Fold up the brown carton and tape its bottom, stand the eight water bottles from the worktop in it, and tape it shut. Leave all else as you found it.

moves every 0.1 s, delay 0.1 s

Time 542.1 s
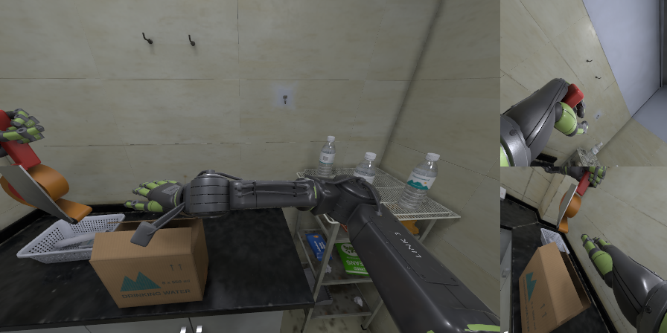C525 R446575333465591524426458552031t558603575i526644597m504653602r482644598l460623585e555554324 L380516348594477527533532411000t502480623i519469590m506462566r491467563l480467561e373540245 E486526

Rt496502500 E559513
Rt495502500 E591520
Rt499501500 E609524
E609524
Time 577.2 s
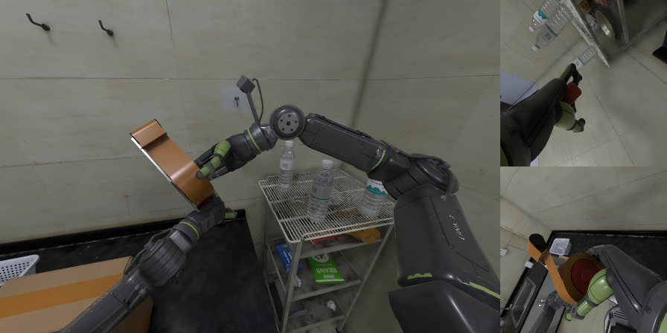C525 R470541330429539441453537580096t515479618i521612621m504609624r488609620l472612597e585542324 L467580360469499595405498469020t497472621i536415573m505460565r490464562l479466561e408603259 E472526

Rt500504502m500499500r500496501l500495503
Rt500506503r500495500l500495504
Rr500495500l500496504
Rt500505502r499500500
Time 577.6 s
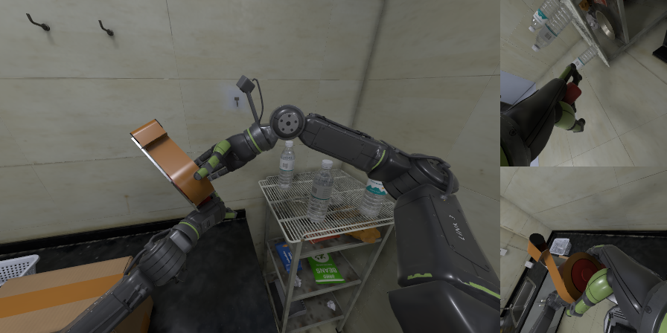C525 R470541330429539441453537580096t515484621i521613621m504609624r488603621l472606601e585542324 L467580360469499595405498469020t497472621i536415573m505460565r490465562l479466561e408603259 E472526

Rt500504502r500501500l501496502
Rt500504502l500496502
Rt500506501i500494502m500498500l500502499
Rt500525504i500485505m500492501r500498501
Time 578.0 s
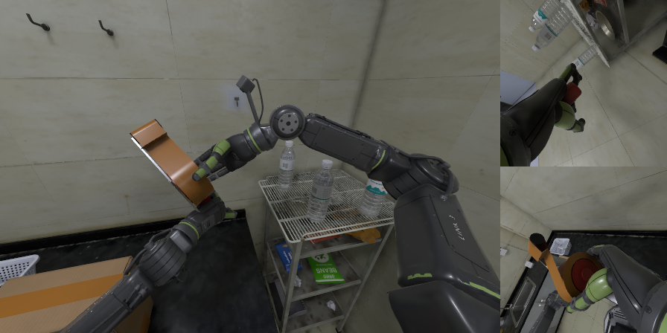C525 R470541330430539441453537580096t515486623i521613620m504609624r487605621l473598606e585542324 L467580360469499595405498469020t497472621i536415573m505460565r490464562l479466561e407603259 E472526

Rt501544503i500477506m500486502r500496501
Rt501549501i499475506m500484502r500493502
Ri499473506m500482502r501491502 Lm500500498r500497495
Rm500481502r501490502 Lm500500497
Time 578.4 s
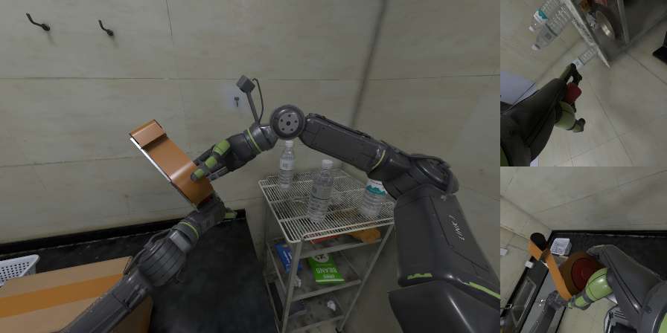C525 R470541330429539441453537580096t516494624i521611621m504609624r487604622l472603603e585542324 L467580360469499595405498469020t497472621i536415573m505460565r490464562l479466561e408603259 E472526

R500499498500499500500r501491502 Lr501498494
Lm501499495r501498492
Lm501498494r500499491
Lt484521495i495503506m500501507r500501508l501498509
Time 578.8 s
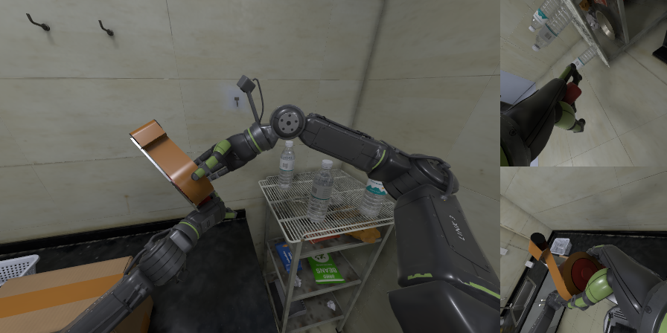C525 R471541330430539440452536580096t516492624i521610621m504609624r487604622l472603603e585542324 L467580360469499595405498469020t497472621i536415573m506460565r491465562l480466561e408603259 E472526

Lt481518494m500499510r500499510
Lt481516492i495503506m500498510r499499511l498498510
L499500499500500500500t493512497i495504506m500497511r498497511l498496510
Lt502511501i495505505m499496511r498496511l499495510
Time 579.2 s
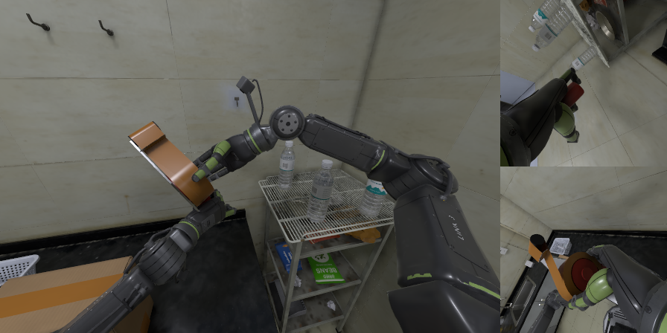C525 R470541330430539440452536580096t514493624i521610621m504609624r487604622l472603603e585543324 L467580360469499595405498469039t476493615i529419581m506459578r490464575l478463574e408603259 E472526

Lt506508503i496505505m499495511r499495511l500494509
Li496506505m500494511r500494511l500493509
Li497506504m500493510r500493511l500492508
Lt501500501i498506504m500492510r500491510l500491508
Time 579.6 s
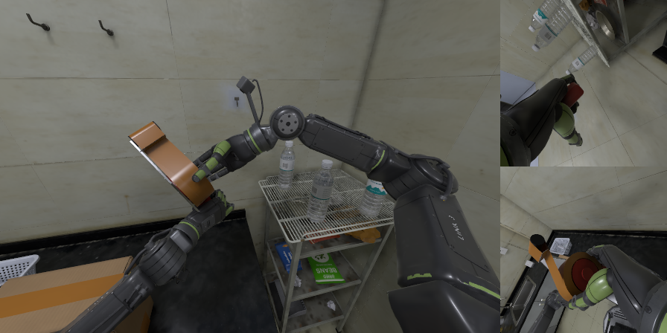C525 R470541330430539440452536580096t514493624i521610621m504609624r487604622l472603603e585543324 L467580360469499595405498469047t482501617i523427588m505452593r489457591l477455586e408603259 E472526

Li499507504m499490510r499490510l500493506
Li500507503m500489509r500489509l500495505
Li500507503m500488508r500488508l500497504
Li500507503m500487508r500487507l500498504
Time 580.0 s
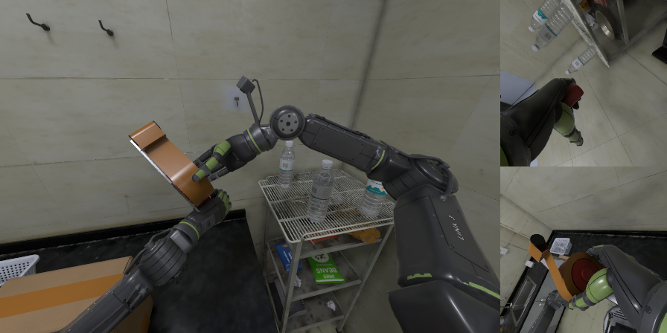C525 R470541330430539440452536580096t514493624i521610621m504609624r487604622l472603603e585543324 L467580360469499595405498469050t483501618i522435592m505438605r489443603l477447594e408603259 E472526

Li499508502m500490506r499487506l501498504
Li499508502m500493505r499491505l501497504
Li499508502m500496505r500494505l500497504
Lt501499500i500508501m500497504r500496504l500496504
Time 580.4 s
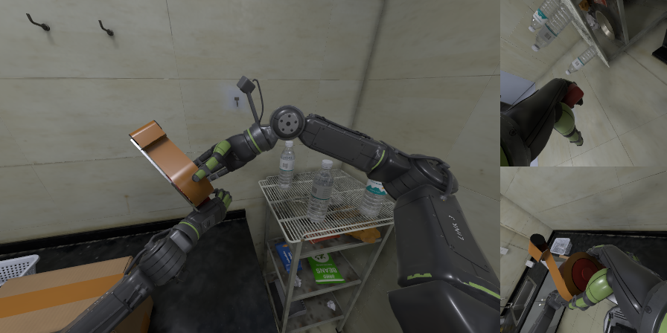C525 R470541330430539440452536580096t514493624i521610621m504609624r487604622l472603603e585543324 L467580360469499595405498469050t483501618i521445596m505427613r488429611l477443600e408603259 E472526

Rt504543500r501492501 Lt502499501i500504503m499496505r500496504l500496503
Lt503499500i500498505m499496504r500495504l500496503
Lt504500501i499490508m500496504r500495503l500496503
Lt504501501i498488508m500496504r500495503l500496503
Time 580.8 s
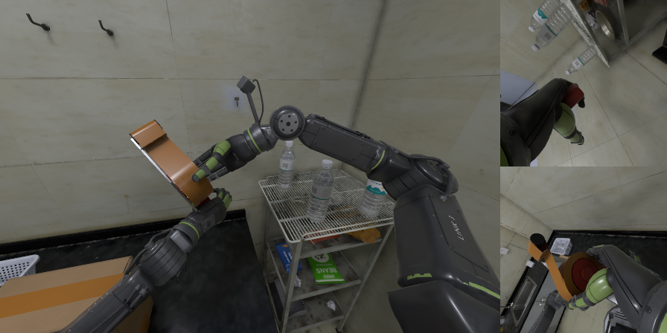C525 R470541330430539440452536580096t514493624i521610621m504609624r487604622l472603603e585543324 L467580360469499595405498469052t486500619i521445602m504422619r488423616l477438604e408603259 E472526

Lt499501500i497487507m500495504r500495503l499496502
Lt496500499i498487505m500495503r500495503l499495502
Li501491505m500495503r500495503l499495502
Li504499504r500495502l500496502
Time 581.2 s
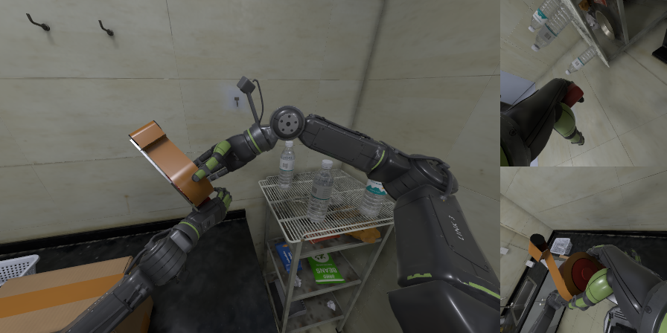C525 R470541330430539440452536580096t515493624i521610621m504609624r487604622l472603603e585543324 L467580360469499595405498469064t484501618i519428611m504415624r488416620l476432607e408603259 E472526

Li504508503l500496502
Rt504543500r501491502 Li503508503l500496501
Li501508502l499495501
Li499507502l499495501
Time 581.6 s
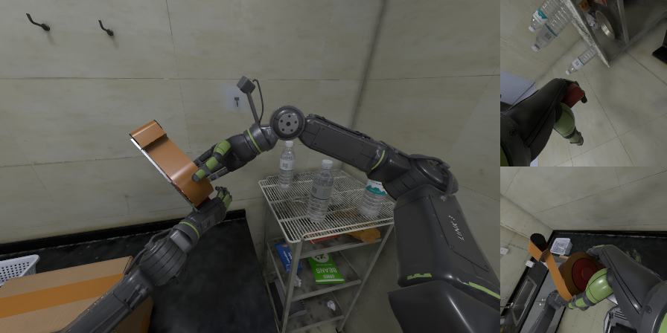C525 R470541330430539440452536580096t515493624i521610621m504609624r487604622l472603603e585543324 L467580360469499595405498469061t483501618i524436615m504413625r488413621l476426609e408603259 E472526

Lt501500501i496502503l499495501
Lt503501501i496493504l499495500
Lt504501501i495483504l499495500
Lt504500501i495483503l499495500
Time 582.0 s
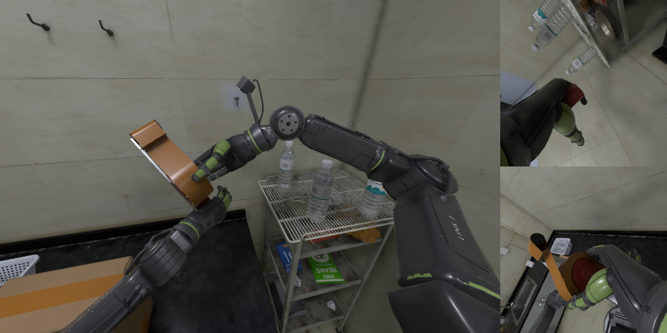C525 R470541330430539440452536580096t515493624i521610621m504609624r487604622l472603603e585543324 L467580360469499595405498469065t486502619i519430620m504413625r488413621l474419610e408603259 E472526

Lt503500501i497482502l499496500
Lt498499499i503483500l499495499
Lt495499499i508488501l499495499
Li508497502
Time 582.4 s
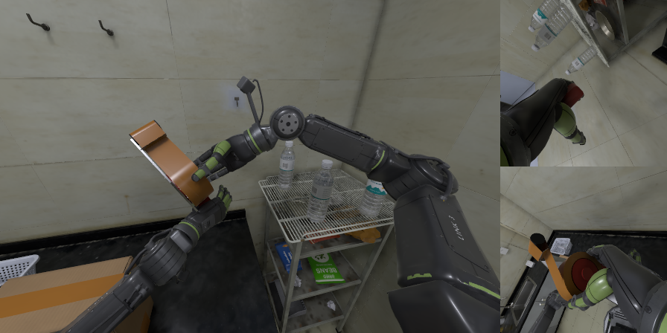C525 R470541330430539440452536580096t515493624i521610621m504609624r487604622l472603603e585543324 L467580360469499595405498469076t485501619i520408622m504413625r488413621l473412609e408603259 E472526

Li504505503
Lt500499500i500508503
L500499497t528495508i496509501m500503500r500504500l500504500
L500499496t529481509i497513500m500507500r500506500l500506500
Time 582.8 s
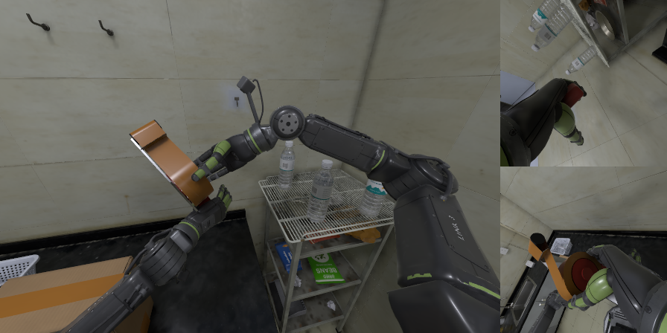C525 R470541330430539440452536580096t516493624i521610621m504609624r487604622l472603603e585543324 L467580360469499595405498469071t491500621i523415626m504414625r488414621l472412609e408603259 E472526

L500498494t518469504i498515498m500509498
L502498491t508481501i499510499m500505499
L503499487t502499499m500504500r500505500l500505500
Rt499543500m501481502r501493501 L504499483t501493495i500516499m500519500r500513500l500513500
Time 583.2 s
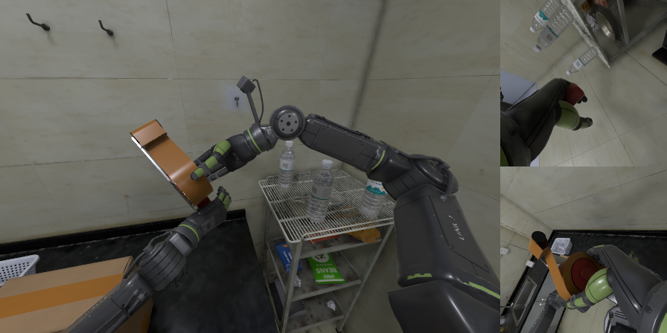C525 R471541329430538440452537580096t519492624i520610621m503608625r487603622l472603603e585543324 L468580357469499595405498469038t512478627i520428624m504422624r488420621l472418609e407604257 E472526

L506498480t498495496i501517500m500520500r500523500l500523500
L507499477t503508499i501488501m500494500r500497500l500497500
L508500474t503524501i500469501m500472501r500479500l500480500
Rt499542500r502492501 L508499473t503523501i500465499r500477500l500477499
